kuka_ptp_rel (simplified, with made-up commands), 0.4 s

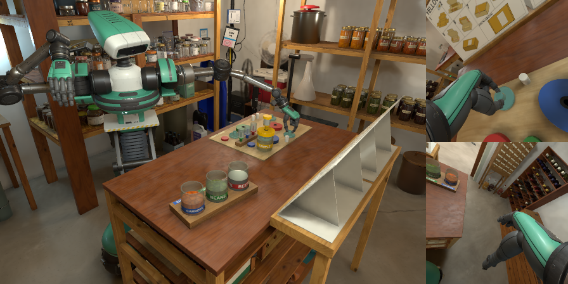R joints 99 64 -47 127 -93 109 -122, 375 -210 359, 0 0 -100, 100 0 0, 96, tips 15 -12 123, 21 106 124, 4 106 125, -13 107 122, -28 104 102. L joints 62 100 -87 54 123 -34 -15, 281 829 42, 0 0 -100, -75 -66 0, 7, tips 15 -31 124, 17 -62 125, 6 -44 67, -10 -40 59, -21 -39 54. Torso joints 284. Base. Camera 1502 -30 686, -85 28 -45, 32 95 0

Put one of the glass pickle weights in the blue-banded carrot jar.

R: PTP_REL {A1 -0.05, A2 0.04, A3 -0.01, A4 -0.03, A5 -0.03, A6 -0.05, A7 -0.07}
L: PTP_REL {A1 -1.78, A2 3.66, A3 10.34, A4 6.40, A5 -10.89, A6 -5.76, A7 8.42}
L: GRIP(0.0)
L: SET_middle({middle_x 0.0, middle_y -0.1, middle_z -2.4})
L: SET_ring({ring_x 0.3, ring_y -0.5, ring_z -1.0})
L: SET_little({little_x -0.5, little_y -1.1, little_z -2.2})
